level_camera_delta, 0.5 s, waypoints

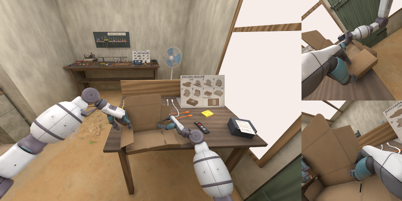R 56 539 556, -92 36 13, 1 -33 95, 0, tips 22 54 151, 29 72 156, 6 68 154. L -175 486 477, 14 99 0, -99 14 1, 26, tips 21 -33 154, 20 -104 156, 9 -54 93. Base. Head 0 31. Camera 1413, 0 52 85, 100 0 0

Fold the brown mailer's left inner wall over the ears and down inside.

R500499500499500500501t502519492i500480492m501491496 L505517499500500512492t500500499i502518499m501500500 B500500500
